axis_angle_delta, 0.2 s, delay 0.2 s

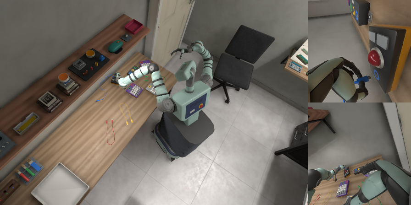R 439 -99 301, -27 92 -28, 94 18 -30, 81, tips 13 -10 103, 18 89 104, 3 90 105. L 672 406 63, 60 52 -60, -70 71 -9, 2, tips 14 -28 90, 17 -48 92, 5 -38 52. Base. Camera -274 808 1533, 32 -35 -88, -57 -81 12

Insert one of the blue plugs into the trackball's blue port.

right position: 0.0 0.1 0.1; rotation: -0.69 -0.70 0.19 0.1
left position: 0.3 0.0 -1.1; rotation: -0.68 -0.73 -0.10 2.4; gripper: 0.0; thumb: 0.2 -0.8 -0.4; index: 0.1 0.8 -0.5; middle: 0.0 0.0 0.0
base: 0.0 0.0 0.0
